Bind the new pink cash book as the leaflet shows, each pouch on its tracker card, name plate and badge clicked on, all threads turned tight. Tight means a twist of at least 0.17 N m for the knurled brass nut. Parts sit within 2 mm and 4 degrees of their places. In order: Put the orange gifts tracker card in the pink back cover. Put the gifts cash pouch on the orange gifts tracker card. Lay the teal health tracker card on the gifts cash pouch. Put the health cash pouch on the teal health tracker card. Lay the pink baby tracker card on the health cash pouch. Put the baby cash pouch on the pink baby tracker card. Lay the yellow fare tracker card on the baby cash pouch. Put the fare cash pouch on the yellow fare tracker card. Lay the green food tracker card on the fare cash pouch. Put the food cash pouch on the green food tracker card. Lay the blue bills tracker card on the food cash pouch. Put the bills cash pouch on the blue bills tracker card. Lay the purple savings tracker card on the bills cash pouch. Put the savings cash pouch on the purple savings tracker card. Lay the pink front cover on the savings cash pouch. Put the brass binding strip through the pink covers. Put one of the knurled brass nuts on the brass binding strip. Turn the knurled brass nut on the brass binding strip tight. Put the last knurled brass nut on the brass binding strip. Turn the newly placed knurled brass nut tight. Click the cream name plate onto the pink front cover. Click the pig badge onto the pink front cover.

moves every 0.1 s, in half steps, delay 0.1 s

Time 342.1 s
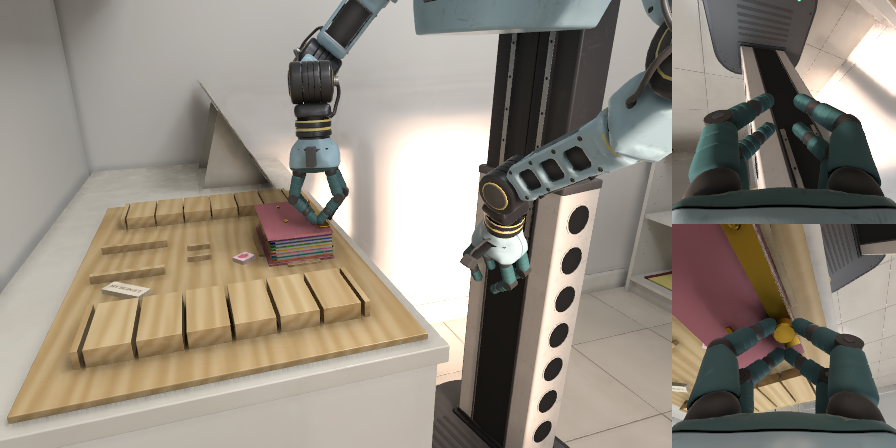C520 R489569441503600492599497490016t519485629i519517630m481507628r481494628e488510522 L567598438512588545438471573019t519518631i519482631m481482631r481518631e581504355

R502500502t499492501i500507500m500517502r500482502
Rt499489502i500509501m500515502r500484502
Rt500493502r500489501
Rt500498501i500501501m500505501
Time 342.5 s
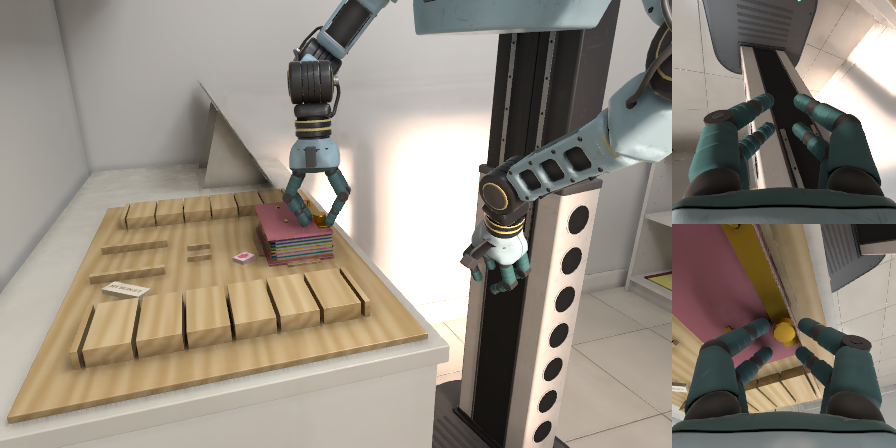C520 R489569441503600493599496490033t518476630i519525630m481525631r481475631e488510522 L567598438512588545438471573019t519518631i519482631m481482631r481518631e581504355

R502500500500492502500r500499500
R501496494498478502500m500499500
R503496491498460502500t500500501m500499500r500501500
R507496495498440502500
